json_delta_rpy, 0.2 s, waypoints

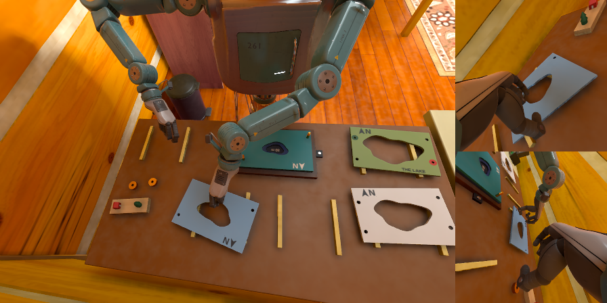R 416 -325 137, 45 -11 -89, 65 72 25, 32, tips 16 14 109, 16 80 109, 6 44 74. L 574 -126 67, 0 1 -100, -96 29 0, 30, tips 16 -16 107, 16 -78 108, 6 -44 74. Base. Camera 745 -11 722, -44 -16 -89, -11 99 -12

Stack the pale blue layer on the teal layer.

{"right": {"position": {"x": 0.0, "y": 0.0, "z": 0.1}, "rotation": {"roll": 0.1, "pitch": 0.0, "yaw": 0.0}, "thumb": {"thumb_x": -0.1, "thumb_y": -0.2, "thumb_z": 0.0}, "index": {"index_x": 0.3, "index_y": 0.1, "index_z": -0.4}, "middle": {"middle_x": 0.0, "middle_y": 0.0, "middle_z": 0.1}}, "left": {"position": {"x": 3.2, "y": -6.1, "z": -11.6}, "rotation": {"roll": -0.5, "pitch": -0.2, "yaw": 0.5}, "thumb": {"thumb_x": -0.1, "thumb_y": 0.4, "thumb_z": -0.2}, "index": {"index_x": 0.0, "index_y": -0.2, "index_z": 0.0}, "middle": {"middle_x": 0.0, "middle_y": -0.1, "middle_z": -0.7}}, "base": {"forward": 0.1, "left": 0.0, "turn_left": 0.0}}
